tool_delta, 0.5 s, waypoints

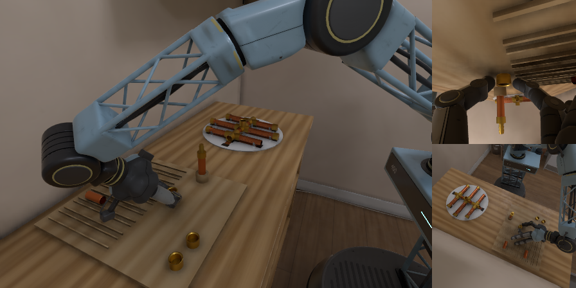R -124 403 494, 41 72 56, -74 -9 66, 30, tips 0 -28 176, 30 125 156, 0 26 178, -30 122 159. Base. Camera 437, 0 47 88, 100 -1 0

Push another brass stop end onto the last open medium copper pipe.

R500500500500500500477t500508499i500499501m500493499r500502498 B500500500
